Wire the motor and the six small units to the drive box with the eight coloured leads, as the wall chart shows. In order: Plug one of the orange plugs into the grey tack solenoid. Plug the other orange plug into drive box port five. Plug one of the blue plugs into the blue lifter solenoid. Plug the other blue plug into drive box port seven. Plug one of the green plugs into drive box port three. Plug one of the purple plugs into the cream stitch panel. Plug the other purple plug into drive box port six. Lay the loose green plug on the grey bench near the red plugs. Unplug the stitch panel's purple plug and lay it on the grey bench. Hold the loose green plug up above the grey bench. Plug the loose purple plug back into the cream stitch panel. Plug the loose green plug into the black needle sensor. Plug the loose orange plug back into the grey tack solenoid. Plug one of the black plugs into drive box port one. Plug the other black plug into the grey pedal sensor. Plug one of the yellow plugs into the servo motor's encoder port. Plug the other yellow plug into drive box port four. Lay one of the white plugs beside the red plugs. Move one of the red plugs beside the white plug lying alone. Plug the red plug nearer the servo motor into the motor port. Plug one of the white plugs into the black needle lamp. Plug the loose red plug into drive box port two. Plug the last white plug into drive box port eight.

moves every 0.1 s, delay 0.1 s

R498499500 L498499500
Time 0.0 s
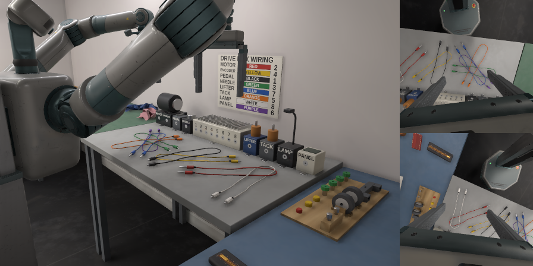C516 R514533465500600500416500555128e495488385 L440536580500600500416500555128e357484592

R498498500 L498498500
R498494500e501496501 L498495500e502497500
R499490499e501491501 L499490499e502492500
R499484499e501485501 L499485499e502486500
R499480499e501480501 L499480499e502481500
R498475500e501476501 L498475500e502477500
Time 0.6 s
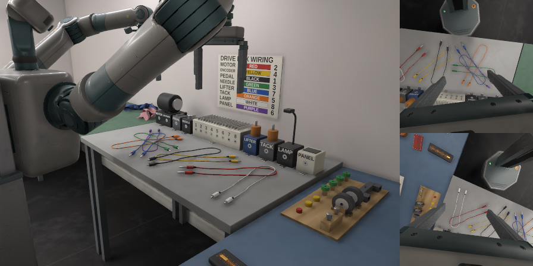C516 R514529465500600500416500555128e495486385 L440533580500600500416500555128e357481592

R498470500e500472502 L498470500e502474499
R498466500e499469503 L498466500e502472498
R498467499e500470502 L498468499e502473499
R498469499e500471502 L498469499e502472499
R498471500e501472502 L499471499e502473500
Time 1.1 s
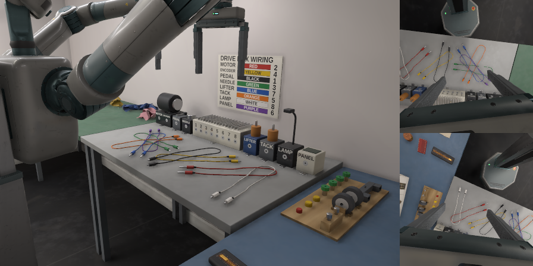C516 R513517465500600500416500555128e495475386 L440521580500600500416500555128e357470591

R499471500e501472502 L499471500e502473500
R499471500e501472502 L499471500e502473500
R498471500e501472501 L498471500e502473500
R498472499e501472501 L498472499e502473500
R498471499e501472501 L498471499e502473500
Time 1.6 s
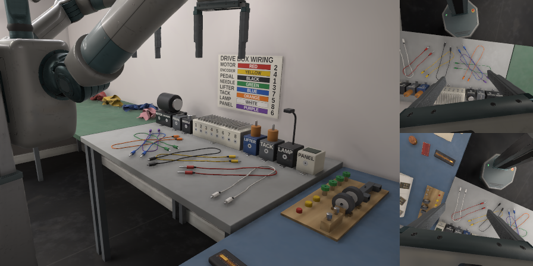C516 R514505465500600500416500555128e495461386 L440508580500600500416500555128e357456591

R498472499e501472501 L498472499e502474500
R498471500e501472502 L498471500e502474500
R498471500e501472502 L498472500e502474500
R498472500e501473502 L498473500e502474500
R498473500e501474501 L498474500e502475500
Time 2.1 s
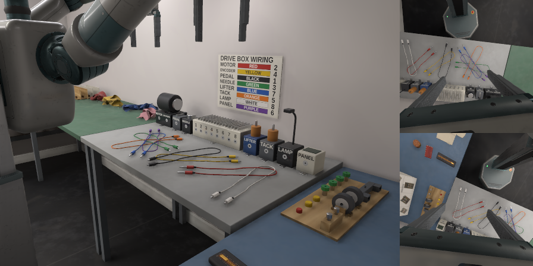C516 R514494465500600500416500555128e495452386 L440498580500600500416500555128e357447591

R499474499e501474501 L498474499e502475500
R499472499e501473501 L498473499e502475500
R499471499e501472502 L498471499e502474500
R498472500e501473502 L498472500e502474500
R498472500e501473502 L498472500e502474500
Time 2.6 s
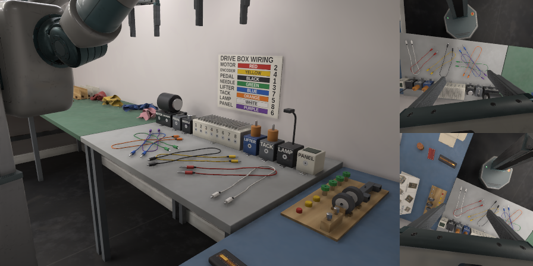C516 R514483465500600500416500555128e495441386 L440487580500600500416500555128e357437591

R498473500e501473502 L498473500e502474500
R498473500e501473501 L499473500e502474500
R498472499e501473501 L499473499e502474500
R498472499e501473501 L498472499e502474500
R498471499e501473502 L498472499e502474500
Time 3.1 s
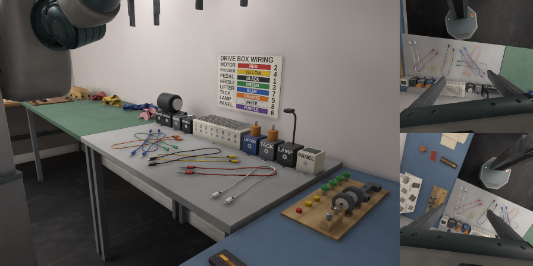C516 R514472465500600500416500555128e495430386 L440476580500600500416500555128e357425591

R498472500e501473502 L498472500e502475500
R498472500e501473502 L498473500e502475500
R498474500e502474501 L498474500e502475500
R498477500e503476501 L498478499e502476502
R498482499e503480500 L498482499e502480502
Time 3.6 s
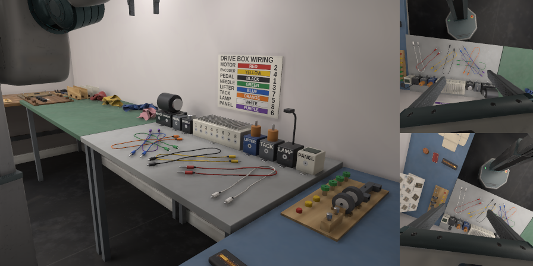C516 R514461465500600500416500555128e495417386 L440464580500600500416500555128e357412591

R498487499e502486501 L498487499e502487501
Le502493500
L498496500
hold
hold
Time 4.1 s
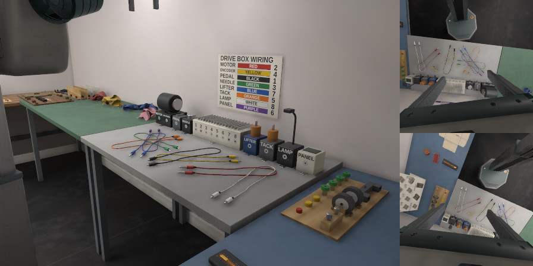C516 R514458465500600500416500555128e495413385 L440462580500600500416500555128e357409592

B501500499
B507499491
B519497477
B531495462
B540493452
B545492446
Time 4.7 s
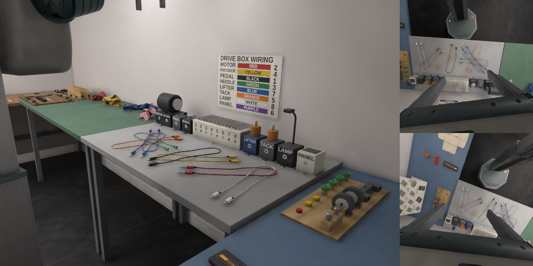C516 R517457460500600500420500560128e495413383 L451461580501600500420500560128e370409597

B545492446
B540493452
B530495463
B517497478
hold
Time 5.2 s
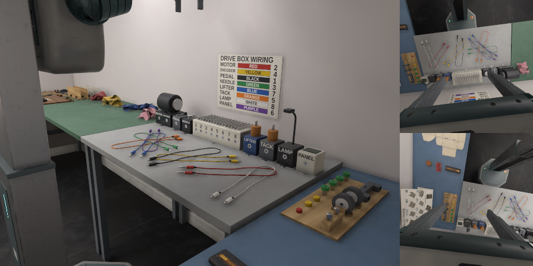C516 R533458449499600500432500573128e494414375 L490462578499600500432499573128e410408609

hold
hold
hold
hold
hold
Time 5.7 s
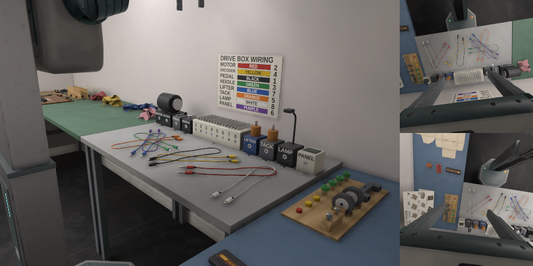C516 R531457447500600500433500574128e494413375 L489461577500600500433500574128e413409609

hold
hold
hold
hold
hold
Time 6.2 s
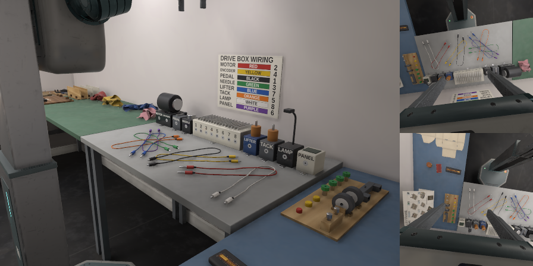C516 R532458447500600500433500574128e494413374 L490461577500600500433500574128e413408610

hold
hold
hold
R498501499
R501506498501501500500
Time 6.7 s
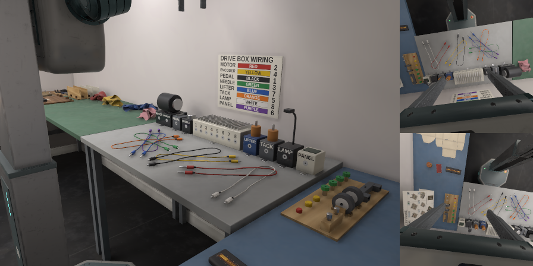C516 R533458447500600500433500574128e494413375 L491462577500600500433500574128e413409609

R506514498
R511523497502502500500
R515532497503503500500
R517539498503504500500e515532492
R519547500504504500500e517537493
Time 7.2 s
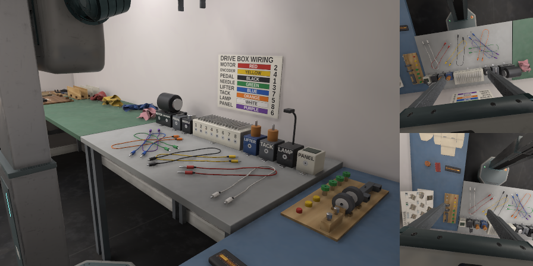C516 R536465446499600502435498576128e497420372 L490461577500600500433500574128e413409609

R519554503504503500500
R518561507504502500500
R517566512504501500500
R515571519505500500500e526559503
R512574526505499500500e528565507
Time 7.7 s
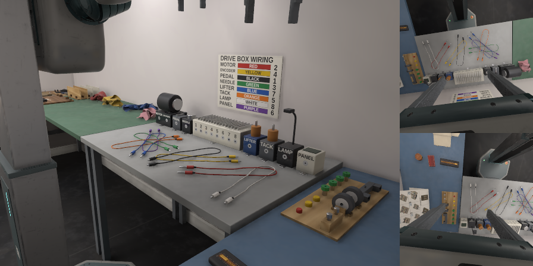C516 R544487448499600508438493578128e505438370 L490461577500600500433500574128e413409610

R507576534505498500500e529568512
R502575541506497499500e529567517
R497573548506495499500e527568521
R491568555507494498500e525567526
R486563560507492498500e524562530
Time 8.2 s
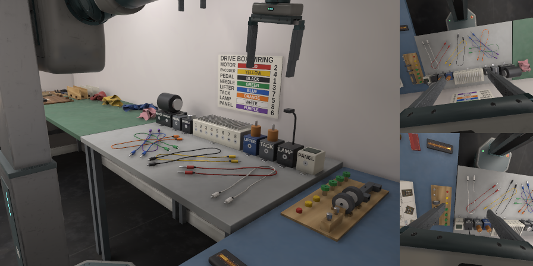C516 R548519461498599515436487575128e516464374 L491462577500600500433500574128e413409610

R481557563508491498500e522559535
R478550564508491498500e520554537
R474543564508491497500e517549537
R472537561508491497500e515542538
R471530557508490497500e512538536
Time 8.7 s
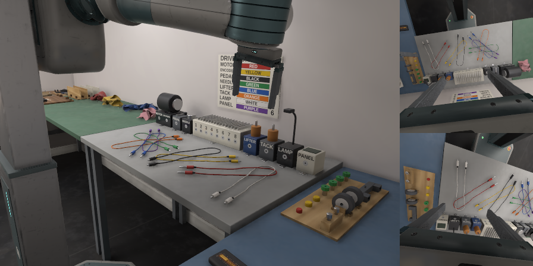C516 R541543487497597525427481566128e525488388 L491461577500600500433500574128e412409610

R472523552507491498500e511532533
R474518545506492498500e509526530
R477513537506494498500e506521525
R481509529505495498500e504517520
R486505520e503511514
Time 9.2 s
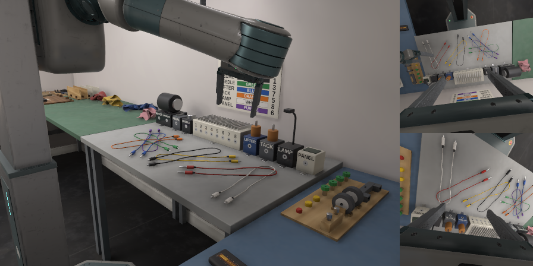C516 R531553507497594533419478554128e529501401 L490461577500600500433500574128e413408609

R491502511502498499500
R495500505
hold
hold
hold
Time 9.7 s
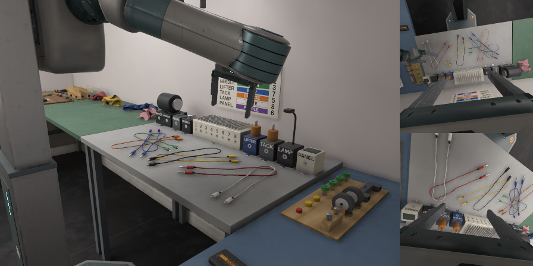C516 R527555513497593536417478551128e529503404 L490461577500600500433500574128e413408609

hold
R498499500
R497498500
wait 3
R493503509497502498460 L490505506502500497460
R487508519495505496460 L481513512504500495460
R479514534493508495460 L468523522506499493460
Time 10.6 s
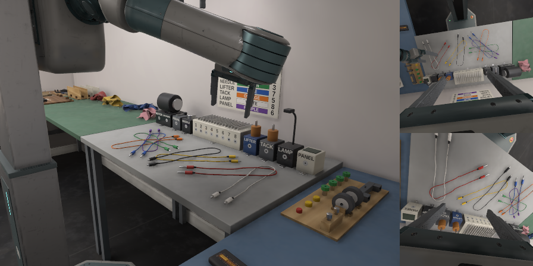C516 R527555513497593535417478552114e530504405 L490462577500600500433500574111e412408610

R473518545492510494460 L458530530506499493460
R468522554491512494460 L450536536506499493460e446514537
R465524559491513493475 L446540538506499493475e441517537
R463526561491514494500e495529601 L443542538506499493500e438521536
R462526561492514494500e496510600 L442543538506499493500e437526534
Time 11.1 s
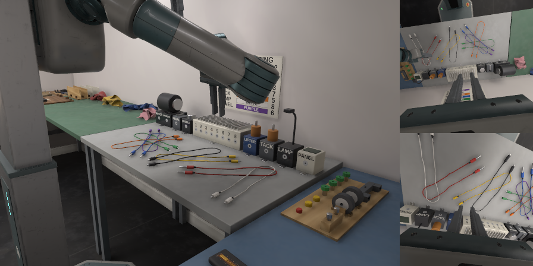C516 R517563531508597524424490564023e531519435 L474474589510599510432500573022e392412624

R463526561494513495500e495499592 L442543538504499495500e437531531
R463526561497512497500e490497584 L442543539e438535527
R463527561499511499500 L443543538501498500500e438537524
R463527562500511500500e473509570 L443544538e438539519
R463527561501511500500e472504569 L444543537e436541515
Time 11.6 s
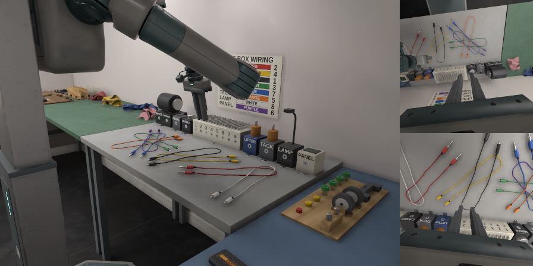C516 R501575556517598513437500578022e528523473 L451492606517597515431501572022e365424636

R464527561501511500500 L443543538500498501500e435541510
R464527561501511500500 L443543538
R463527561501510500500 L443543538
R463527561501510500500 L444543537500499500500
R464527560501510500500 L444543537501498500500
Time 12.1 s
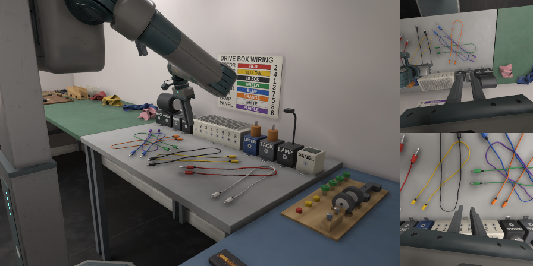C516 R486586582519598510450501587022e513525500 L428511622516598515429500571022e337442640

R468524553501510500500 L444543537
R472520545502508500500e452503541 L444543538
R479515533502506500500e461503529 L444542538
R485511523502504501500 L445542537500498501500
L450537533
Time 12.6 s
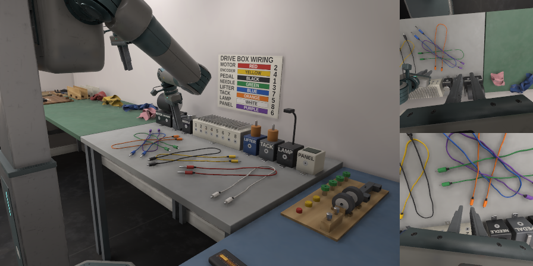C516 R473596604521597507462501593022e493526520 L405529639516597516428501570022e309459633

R497502505 L457532528
L468523521501499500500
R500500499500500500500 L478516514
L488509508
L494504502
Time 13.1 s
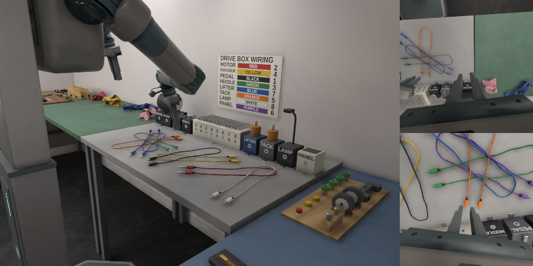C516 R472598607521598508464500593022e489527522 L388542650515598516427501568022e294467624

hold
hold
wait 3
L500498498
R501498498 L500497497
hold
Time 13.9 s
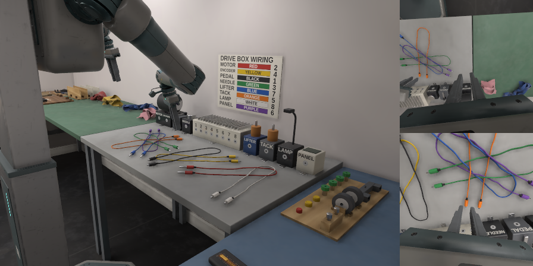C516 R472598607521598508464500593022e489527523 L386543651515597516427500568022e293468623

hold
R500499498
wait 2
R501507499
R502515499
R502525499
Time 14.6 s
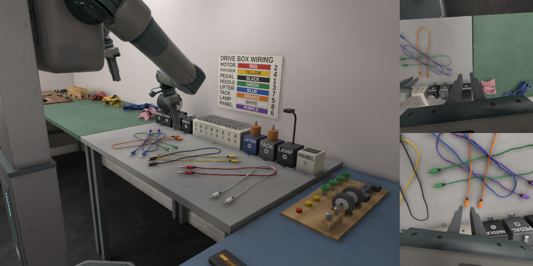C516 R472598607521598508464500593022e489527522 L387543651515597516427500568022e293468623

R502529499
R501528499
R501523499
R500516499
R500510499
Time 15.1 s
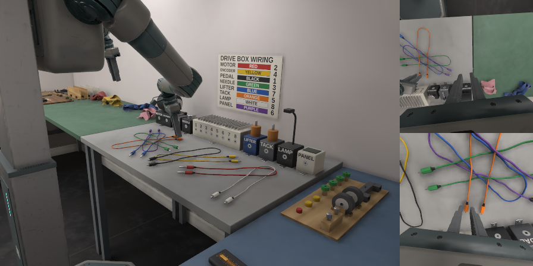C516 R473609607521598507464501593022e486530522 L387543651515597516427500568022e293468623

R500505499
hold
hold
hold
R500499498
R500500498
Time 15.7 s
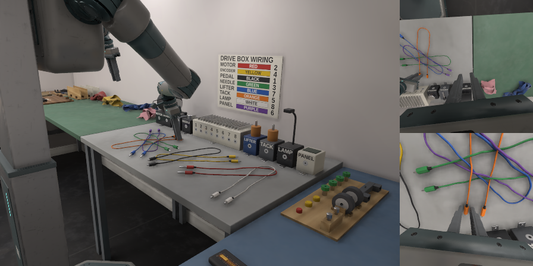C516 R473612607521598508464500593022e485530522 L387543651515597516427500568022e293468623

R500501498
hold
R500501499
R500501499
R500502499
hold
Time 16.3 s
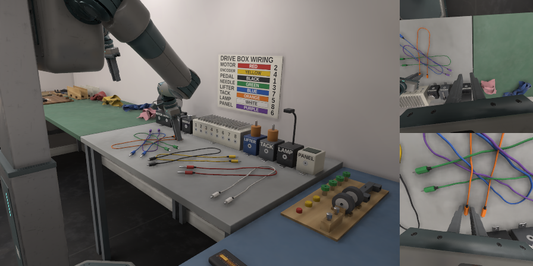C516 R473613607521598508464500593022e484531522 L387543651515597516427500568022e293468623

R499501499
R499501499
R500502498
R500502498
R500502498
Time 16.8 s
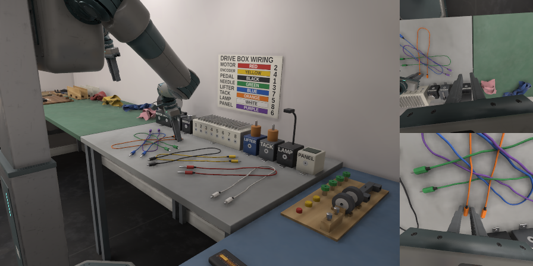C516 R473614607521598508464500593022e484531522 L386543651515597516427500568022e293468623

R500499498
hold
hold
hold
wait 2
R500499498500500500478
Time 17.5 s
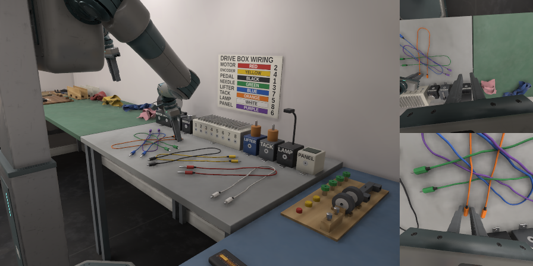C516 R473614607521598508464500593023e484531522 L386543651515597516427500568022e293468623

hold
hold
R500499499
hold
hold
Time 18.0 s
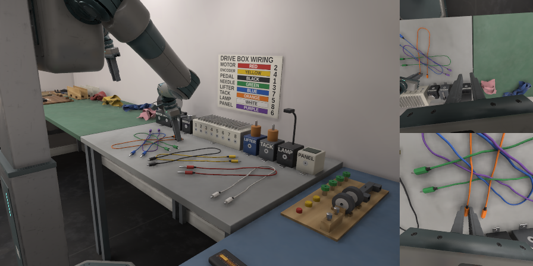C516 R473614607521598508464500593013e484531522 L386543651515597516427500568022e293468623

hold
hold
R502487497501500498500
R505474494502500497500
R511459488502500496500
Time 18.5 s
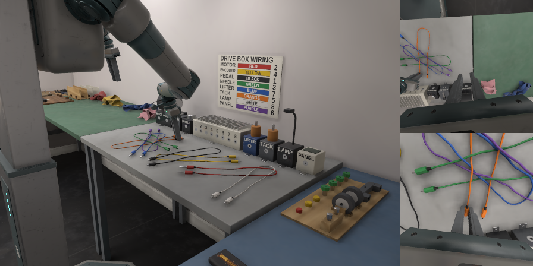C516 R473612607522597508464500593013e484531522 L387543651515597516427500568022e293468623

R520452480502499496500
R534458467501497496500e544491472
R547470456501495496500
R556483447501493496500
R560490443501493496500
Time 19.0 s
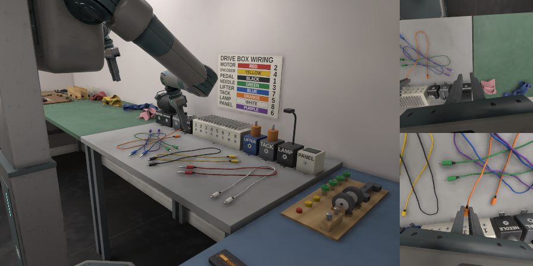C516 R485597596527596512460499592013e500527513 L386543651515597516427500568022e293468623

R561494441501493497500e550493437
R560496441500492498500e545491434
R560496442500492499500e541488433
R560496442500492500500e538484432
R561495442500493500500e534482432
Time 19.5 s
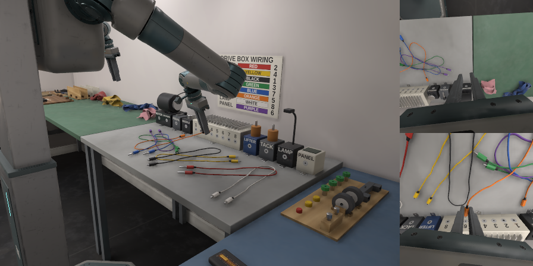C516 R510595573529594517450500587013e521524487 L387543650515597516427500568022e293468623

R561495442500493500500e530479432
R561495443499493500500e525478433
R560495443499492500500
R560495443500492500500
R560496443500492500500
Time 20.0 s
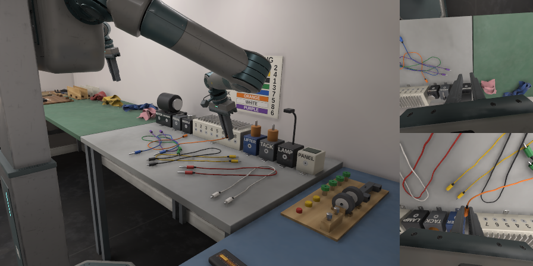C516 R537593548526594520440500580013e535514453 L387543650515597516427500568022e293468623

R561502446500493500500
R560510452500493500500
R550523470
R537533488
R523533501
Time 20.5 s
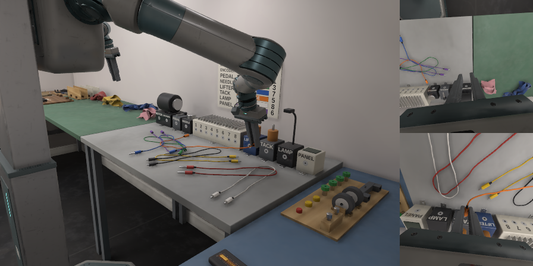C516 R558597532524595522434499575013e537508437 L387543650515597516427500568022e293468623

R513526505
R506515503
hold
hold
hold
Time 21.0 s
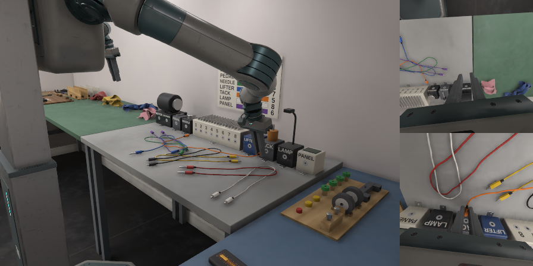C516 R563606534524595522434500575013e536512440 L387543651515597516427500568022e293468623

hold
hold
hold
hold
R500499501500499500500
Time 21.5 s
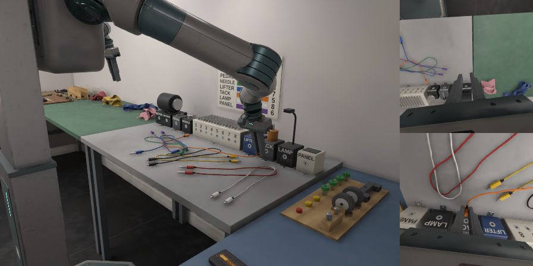C516 R563606534524595522434500575013e536512440 L387543651515597516427500568022e293468623

R501499503
R502499505
R502499506
R502499506499500501500
R502499505
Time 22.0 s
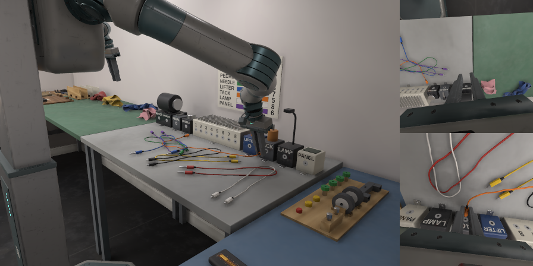C516 R564606536524595522433500574013e536512442 L387543650515597516427500568022e293468623

R503499504
R504500503
R505499503
R505499503
R505499504
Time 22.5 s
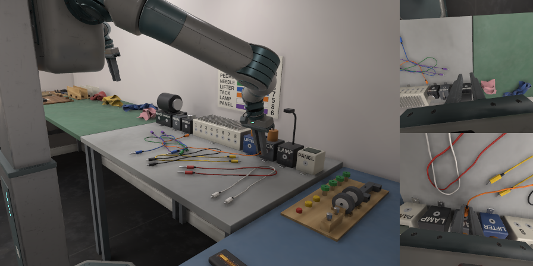C516 R565606538523595521433500575013e536512445 L387543650515597516427500568022e293468623

R505499504500500500500
R506498505
R507499506
R508499506
R509499507
